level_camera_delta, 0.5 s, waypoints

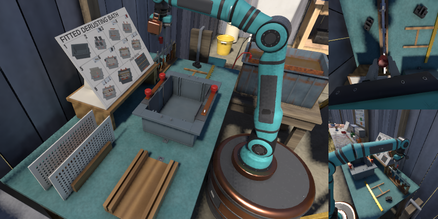R -17 430 1115, 0 100 1, 97 0 -23, 27. Base. Camera 639, 0 65 76, 100 0 0

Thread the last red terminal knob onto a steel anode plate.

R547503356500464499473 B499500500
